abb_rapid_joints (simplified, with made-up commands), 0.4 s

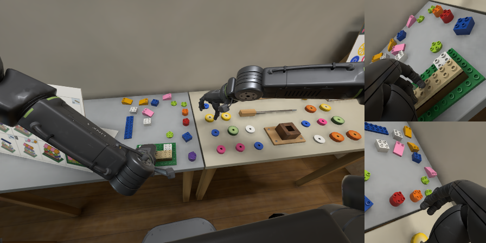R joints 116 60 -124 124 70 -44 43, 483 -179 124, 0 0 -100, 87 50 0, 53, tips 12 6 105, 20 72 106, 5 73 106, -8 34 55, -18 33 50. L joints 112 16 -132 142 41 -75 134, 353 46 50, 1 0 -100, -100 10 -1, 42, tips 12 -1 99, 14 -76 103, 5 -36 62, -9 -34 56, -18 -33 50. Torso joints 606. Base. Head -10 50. Camera 130 -14 521, 63 -11 -77, -17 -98 0
T_ROB_R: MoveAbsJ [116.5,60.1,-123.8,123.8,69.6,-43.9,43.2], v10, fine, tool0;
T_ROB_R: g_MoveTo 53.4;
T_ROB_R: Set_thumb [12.2,6.3,104.7];
T_ROB_R: Set_index [19.9,71.9,105.8];
T_ROB_R: Set_middle [5.4,72.7,105.6];
T_ROB_R: Set_ring [-8.2,33.8,55.4];
T_ROB_R: Set_little [-17.6,32.9,49.9];
T_ROB_L: MoveAbsJ [112.2,15.5,-131.5,142.5,41.2,-74.9,134.4], v10, fine, tool0;
T_ROB_L: g_MoveTo 42.1;
T_ROB_L: Set_thumb [12.4,-1.3,99.5];
T_ROB_L: Set_index [13.7,-75.6,102.8];
T_ROB_L: Set_middle [5.0,-36.5,62.4];
T_ROB_L: Set_ring [-8.7,-33.8,55.6];
T_ROB_L: Set_little [-18.3,-32.7,50.1];
Set_torso [605.9];
Set_base [0.0,0.0,0.0];
Set_head [-10.0,50.0];

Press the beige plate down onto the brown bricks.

T_ROB_R: MoveAbsJ [116.4,60.2,-123.8,123.9,69.5,-43.9,43.3], v10, fine, tool0;
T_ROB_R: g_MoveTo 53.8;
T_ROB_R: Set_thumb [12.3,6.1,104.7];
T_ROB_R: Set_index [19.8,72.1,105.8];
T_ROB_R: Set_middle [5.4,72.9,105.6];
T_ROB_R: Set_little [-17.5,32.3,49.8];
T_ROB_L: MoveAbsJ [113.0,15.5,-131.2,142.5,42.4,-74.4,133.8], v10, fine, tool0;
T_ROB_L: g_MoveTo 42.8;
T_ROB_L: Set_thumb [12.3,-2.0,99.5];
T_ROB_L: Set_index [12.9,-76.5,100.9];
T_ROB_L: Set_middle [5.6,-36.3,62.0];
T_ROB_L: Set_ring [-8.7,-34.5,55.0];
T_ROB_L: Set_little [-18.1,-32.7,50.2];
Set_base [-0.1,0.0,0.0];
